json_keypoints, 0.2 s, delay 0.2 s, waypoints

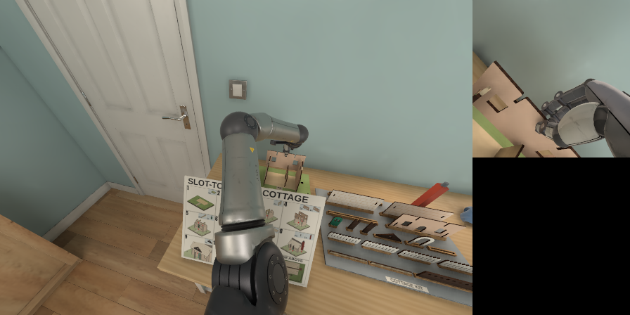R 0 -722 153, -1 -4 -100, 1 -100 4, 0, tips 12 34 104, 20 45 105, 3 44 105, -9 37 47. Base. Head -75 40. Camera 72 -85 630, 20 -74 -64, -96 -27 0
{"arm": {"points": [0.9, -717.2, 272.7, -0.6, -711.5, 152.4, -0.3, -731.5, 153.1], "thumb": [12.1, 33.8, 103.8], "index": [20.4, 44.6, 105.0], "middle": [3.3, 44.3, 105.1], "ring": [-8.5, 36.6, 46.8]}, "base": [0.0, 0.0, 0.000], "head": [-1.301, 0.698]}

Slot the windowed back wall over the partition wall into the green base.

{"arm": {"points": [-0.9, -718.3, 272.6, -1.6, -710.2, 152.3, -1.4, -733.1, 153.0], "thumb": [12.6, 30.3, 104.1], "index": [20.9, 47.6, 105.1], "middle": [3.9, 47.2, 105.2], "ring": [-8.5, 35.7, 46.8]}, "base": [-0.2, 0.0, 0.000], "head": [-1.299, 0.699]}
